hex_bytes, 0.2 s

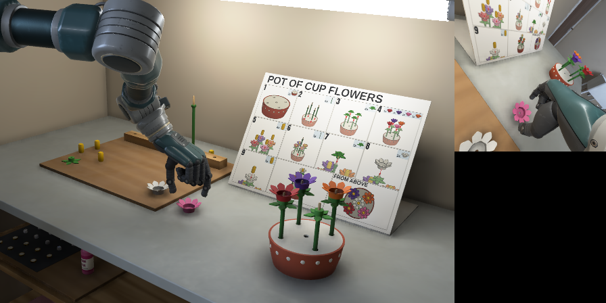R -69 491 1099, 3 100 -1, 97 -3 -26, 38, tips 15 10 125, 15 83 125, 6 43 74, -10 40 66, -22 39 59. Base. Camera 543, 1 34 94, 100 -3 0

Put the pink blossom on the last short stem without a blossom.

7FF80E89080080080099F800800800800800800800800800800800800800800800800800800
